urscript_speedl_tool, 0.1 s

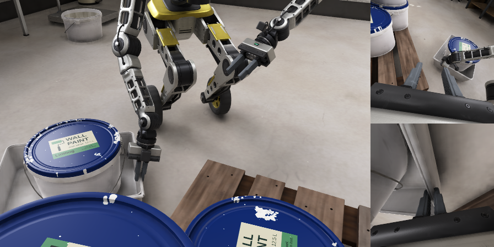R -156 790 870, -19 92 -36, 94 27 19, 9. L 165 413 943, -69 52 -50, -58 1 81, 44. Camera 902, 1 54 84, 100 -1 0

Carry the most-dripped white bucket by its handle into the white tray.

speedl(in_tool([0.093, 0.002, -0.031, -0.05, -0.06, -0.18]), a=5) # right
rq_move(255) # right
speedl(in_tool([0.000, 0.000, 0.000, 0.00, 0.00, 0.00]), a=5) # left
rq_move(152) # left
